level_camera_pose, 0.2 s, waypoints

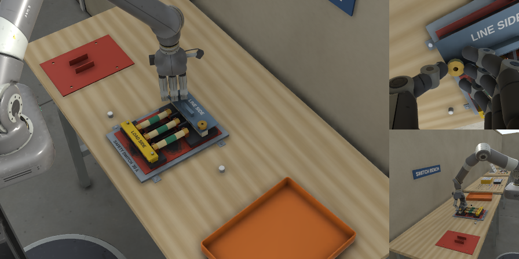R -119 1338 1338, 0 100 0, 11 0 -99, 24, tips 0 -22 174, 30 21 177, 0 26 178, -30 20 177. Base. Camera 2293, -3 75 66, 100 4 0
R470835584500600500511500401024t500500500i500500500m500500500r500500500 B500500500

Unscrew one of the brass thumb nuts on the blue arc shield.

R470835584500600500557500418009t500505499m500494498r500499500
